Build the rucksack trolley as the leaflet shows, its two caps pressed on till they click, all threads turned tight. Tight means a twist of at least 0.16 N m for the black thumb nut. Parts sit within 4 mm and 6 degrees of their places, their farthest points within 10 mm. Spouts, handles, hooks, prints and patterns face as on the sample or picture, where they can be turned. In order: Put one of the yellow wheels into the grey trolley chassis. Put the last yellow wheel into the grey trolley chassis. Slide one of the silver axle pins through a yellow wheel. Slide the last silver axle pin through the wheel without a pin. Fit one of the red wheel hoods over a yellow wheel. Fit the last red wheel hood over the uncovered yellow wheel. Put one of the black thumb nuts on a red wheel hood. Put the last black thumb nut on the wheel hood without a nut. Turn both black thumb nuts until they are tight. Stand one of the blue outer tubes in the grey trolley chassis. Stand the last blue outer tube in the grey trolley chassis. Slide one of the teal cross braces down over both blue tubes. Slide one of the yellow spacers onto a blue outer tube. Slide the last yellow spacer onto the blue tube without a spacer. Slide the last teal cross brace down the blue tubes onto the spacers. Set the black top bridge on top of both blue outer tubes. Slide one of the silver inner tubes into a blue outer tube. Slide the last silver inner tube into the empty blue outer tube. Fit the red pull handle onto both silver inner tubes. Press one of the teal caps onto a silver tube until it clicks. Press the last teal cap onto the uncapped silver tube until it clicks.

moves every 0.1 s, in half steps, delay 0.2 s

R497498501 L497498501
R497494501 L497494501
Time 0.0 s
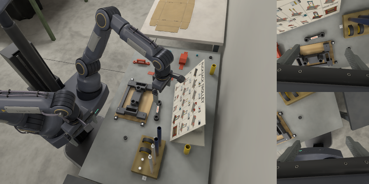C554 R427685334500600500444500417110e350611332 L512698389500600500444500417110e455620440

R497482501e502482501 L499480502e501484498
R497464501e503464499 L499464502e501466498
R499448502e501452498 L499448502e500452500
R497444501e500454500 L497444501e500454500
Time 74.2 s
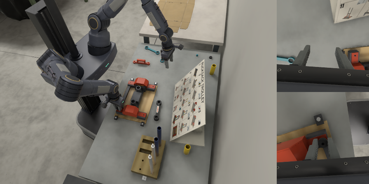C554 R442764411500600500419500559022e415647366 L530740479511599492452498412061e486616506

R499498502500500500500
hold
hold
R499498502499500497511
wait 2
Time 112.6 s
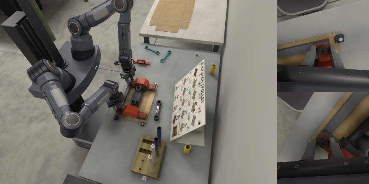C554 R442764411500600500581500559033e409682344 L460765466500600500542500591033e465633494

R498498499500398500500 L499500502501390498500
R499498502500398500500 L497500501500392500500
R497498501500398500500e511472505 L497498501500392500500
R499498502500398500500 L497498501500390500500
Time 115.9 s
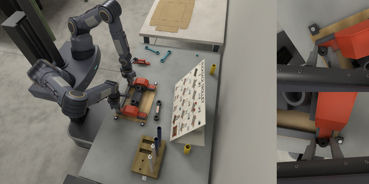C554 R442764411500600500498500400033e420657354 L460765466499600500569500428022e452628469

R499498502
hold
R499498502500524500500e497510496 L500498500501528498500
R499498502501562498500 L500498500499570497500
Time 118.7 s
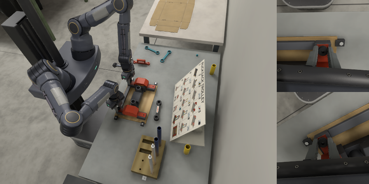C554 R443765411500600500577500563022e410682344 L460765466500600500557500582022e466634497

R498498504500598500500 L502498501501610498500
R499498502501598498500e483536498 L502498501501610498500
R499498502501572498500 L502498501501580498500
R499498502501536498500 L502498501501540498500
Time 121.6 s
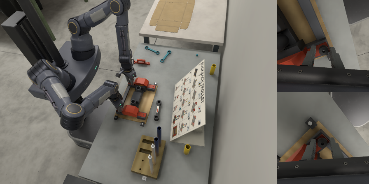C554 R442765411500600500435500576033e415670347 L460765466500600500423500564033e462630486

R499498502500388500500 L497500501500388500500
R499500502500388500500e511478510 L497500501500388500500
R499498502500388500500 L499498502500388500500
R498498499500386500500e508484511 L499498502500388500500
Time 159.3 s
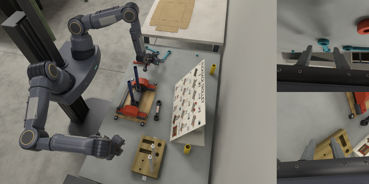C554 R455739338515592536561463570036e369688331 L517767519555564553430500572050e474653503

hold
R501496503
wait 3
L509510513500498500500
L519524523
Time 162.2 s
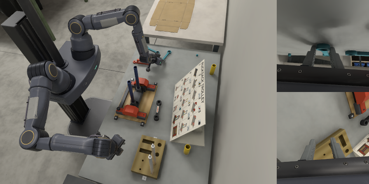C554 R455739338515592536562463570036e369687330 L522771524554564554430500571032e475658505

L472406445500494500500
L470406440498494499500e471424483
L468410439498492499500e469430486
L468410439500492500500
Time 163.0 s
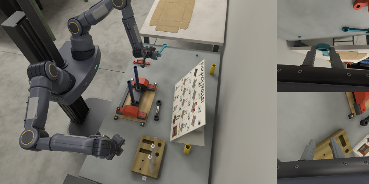C554 R455739338515592536561463570036e369687330 L512736503551565557425501566032e463627498

L461424426500492500500
L460424424500492500500
L458430420500492500500
L457434417500492500500e475486469
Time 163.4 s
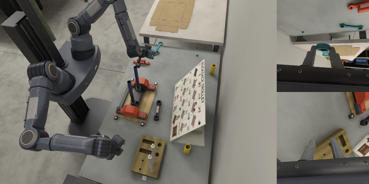C554 R455739338515592536561463570036e369687330 L504720488548565559422501562032e455618494

L454442418500492500500e480494465
L452444413500492500500
L452450413500492500500
L452456410500492500500
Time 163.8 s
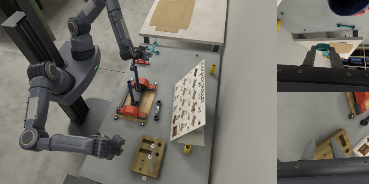C554 R455739338515592536562463570036e369688330 L494705468544565562418501557032e448613485

L448464408502492501500
L447472406503492499500
L445486405501494498500
L444498404500494500500
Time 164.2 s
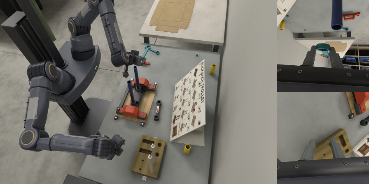C554 R455739338515592536561463570036e369688330 L484696449540565565415500552032e444615472

L443514406500494500500
L448524413500494500500
L457528431e466544431
L470526453
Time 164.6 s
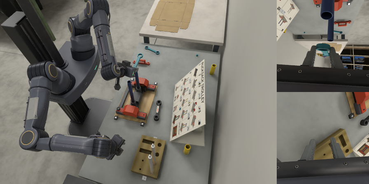C554 R455739338515592536562463570036e369688330 L473697429537564567412500548032e438624456

L482516477
hold
hold
hold
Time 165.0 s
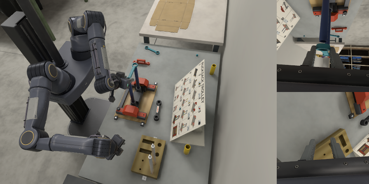C554 R455739338515592536561463570036e369687330 L468701420536564568412500548032e434628450

hold
hold
hold
L500498504
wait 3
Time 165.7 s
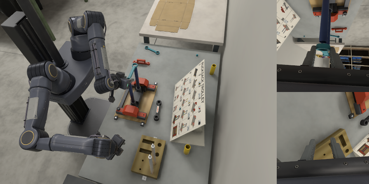C554 R455739338515592536562463570036e369687330 L468701420536564567412500548032e435628450

L499504502
L499510502501498498500
L499516502
L499520502
hold
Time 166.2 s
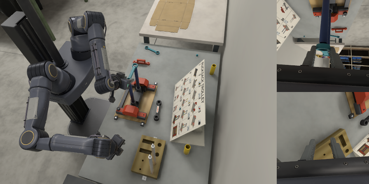C554 R455739338515592536561463570036e369687330 L468702420536564568412500547032e435629450

hold
L498500504
hold
L498502504
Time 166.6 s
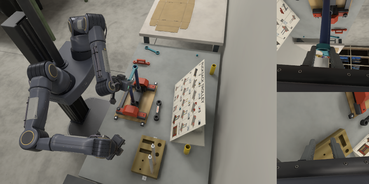C554 R455739338515592536561463570036e369687330 L468705420536564568412500547032e435631449

L499522502
L496546503
L496568503
L498578504
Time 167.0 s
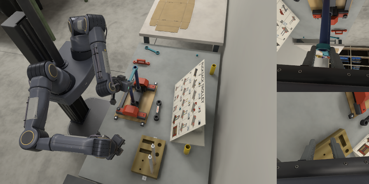C554 R455739338515592536561463570036e369687330 L468709420536564568412500547032e435631448

L499584502
L499588502
L499586502
L498584504
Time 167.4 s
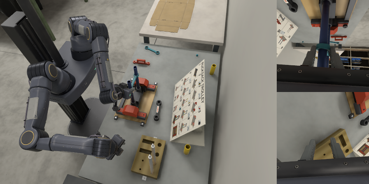C554 R455739338515592536562463570036e369687330 L468727420536563568412500547032e436644443

L499586502
L499584502
L499572502
L498558504
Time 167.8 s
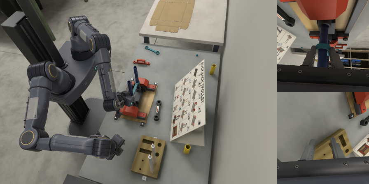C554 R455739338515592536561463570036e369687330 L468745420536563568412500547032e436657439

L499536502
L499514502
hold
L498502504
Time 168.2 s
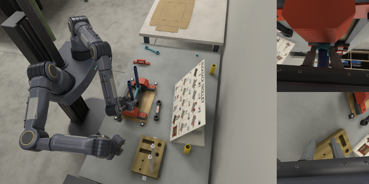C554 R455739338515592536561463570036e369687330 L468753420536563568412500547032e436664438

hold
hold
L498502504500500500514
hold
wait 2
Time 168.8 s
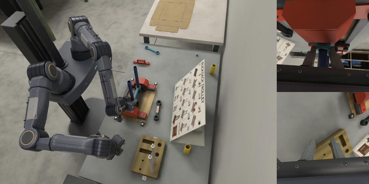C554 R455739338515592536561463570036e369688330 L468754420536564568412500547039e436664438

hold
hold
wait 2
L489482486
L481466470
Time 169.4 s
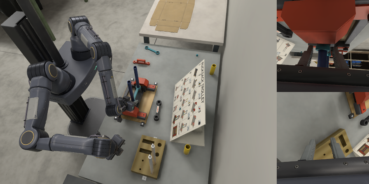C554 R455739338515592536561463570036e369687330 L468754420536563568412500547046e436664438

L476454463498500499500e482490491
L477446466496498498500e487482495
L474430471492492494500
L471412474487488491500
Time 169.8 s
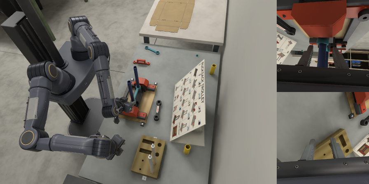C554 R455739338515592536562463570036e369688330 L465747414536564568412501547046e433662436

L471402483484486487500
L472396488480484486500
L476398503480482487500
L479398514479480489500
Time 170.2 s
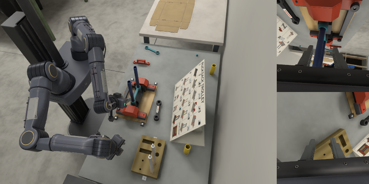C554 R455739338515592536561463570036e369688330 L459727409536568564408514537046e430645438

L488402528477480488500
L497410541477480488500e510410564
L513426558479480489500e518418574
L529448571480482490500e523430579
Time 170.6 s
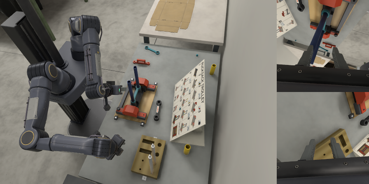C554 R455739338515592536561463570036e369688330 L456707413534575557406526521046e430625449

L542470580479482492500
L548480583481484493500
L540478572485486495500
L525472553491492495500
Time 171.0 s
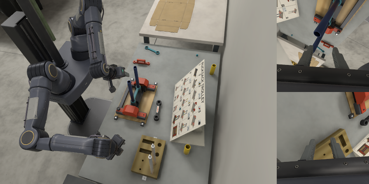C554 R455739338515592536561463570036e369688330 L464699428532581549406534505046e435612467

L511478528496496498500
hold
L499498502
hold
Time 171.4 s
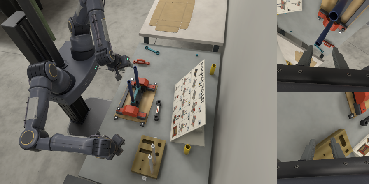C554 R455739338515592536561463570036e369688330 L467695435531582547407536500046e435607474

B501501499
B506507490
B517517473
B529528455
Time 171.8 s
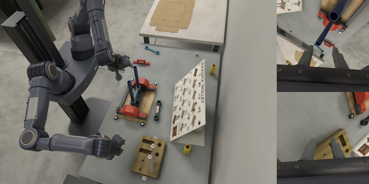C554 R455739338515592536562463570036e369688331 L467695435532582547407536500046e435607474

B538536442
B541539437
B540537438
B534532447
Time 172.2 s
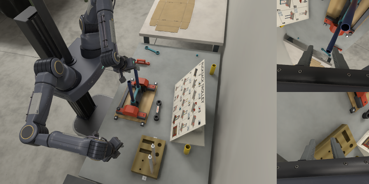C554 R453739335519592533570463561036e367687337 L478695429537582543407536512046e449607472

B523522463
B511510483
hold
hold
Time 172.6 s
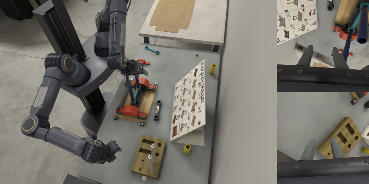C554 R450739331524592530578463551036e364688346 L488696421543582537410536525046e467607467

hold
hold
hold
hold
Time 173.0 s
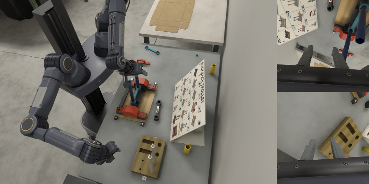C554 R449739330524592530578463551036e364688346 L487695420543582537410536525046e466607466

hold
L520508517496496498500
L546520533492492494500
L571530550486486488500
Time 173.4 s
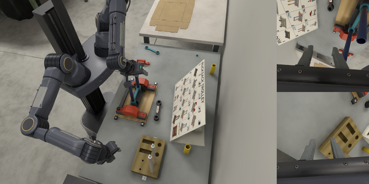C554 R450739330524592530578463551036e365688346 L488696421543582537410536524046e467607467

L583534558479480485500
L585532562475476483500
L584530561473474482500
L580530559473474482500
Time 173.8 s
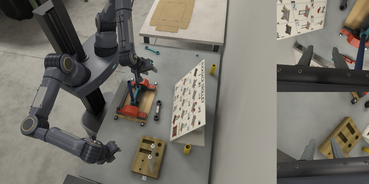C554 R450739330524592530578463551036e365688346 L504703432547582532412547507046e472605474

L574528553472476484500
L572526552474476485500
L573526551472476484500
L571528550472474484500
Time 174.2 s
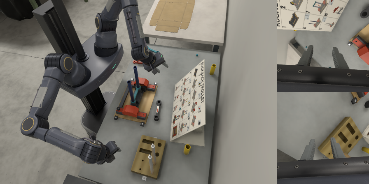C554 R450739330524592530578463551036e365688346 L520709443551582526419556481046e476604481

L568526548472474484500
L568526546472476484500e524510515
L567526545471478485500
L567526545471476485500
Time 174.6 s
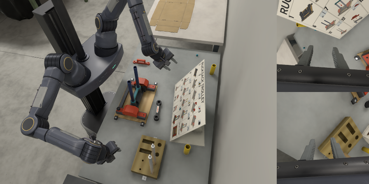C554 R450739330524592530578463551036e365688346 L533714451556580520430559459046e479605483

L567526545471476485500
L569528544471476487500
L569528544469476486500
L568528543469476486500
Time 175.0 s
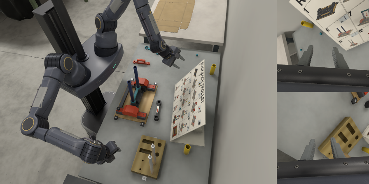C554 R450739330524592530578463551036e365688346 L549721461561578513446553435046e485609486

L568530543469476486500
L572532544469476486500
L574534544468476488500
L575536543468478488500
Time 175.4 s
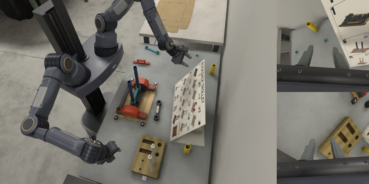C554 R450739330524592530578463551036e365688346 L564727470567574508464542417046e493615488

L574538540468480488500
L578544537468480488500
L580548536467478490500
L584556534467478490500
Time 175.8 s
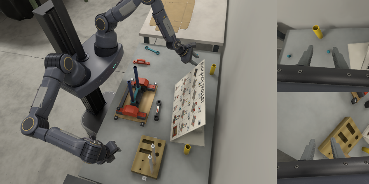C554 R450739330524592530578463551036e365688346 L577734477571570503478526406046e502623496

L583560527468482488500
L573560519475486492500
L556550513483492494500
L529528504
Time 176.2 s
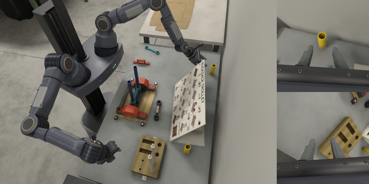C554 R450739330524592530578463551036e364688346 L594746483576565499493505400046e512640507

L509508500496498498500
L499496497
L498496499500500500500
hold
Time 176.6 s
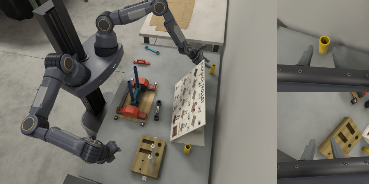C554 R450739331524592530578463551036e364688346 L600752484577564497497500400046e516651511

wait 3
L497500501
L498500499
hold
hold
L497498501
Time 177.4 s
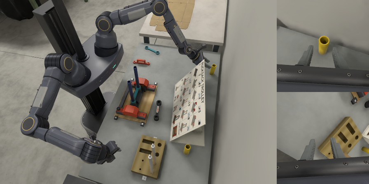C554 R450739331524592530578463551036e365688346 L600752484577564497496500400046e516651510

hold
L504504500e502508487
L518514500
L530524499
L534528499
L532526498
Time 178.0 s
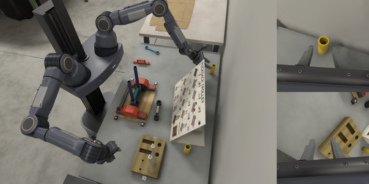C554 R450739330524592530578463551036e365687346 L602754483577564497496500400046e516654508

R499498502 L528522498
L518516500
L509506500
L502500501
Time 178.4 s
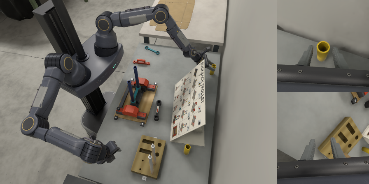C554 R450739330524592530578463551036e365687346 L609759483577564497496500400046e517662504

hold
hold
hold
hold
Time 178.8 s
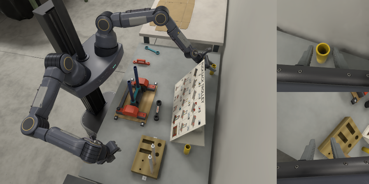C554 R450739330524592530578463551036e365687346 L610760483577564497496500400046e517662504

L498500504
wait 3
L496498503498500499460
L496498503498500499460
L498498504500500500460
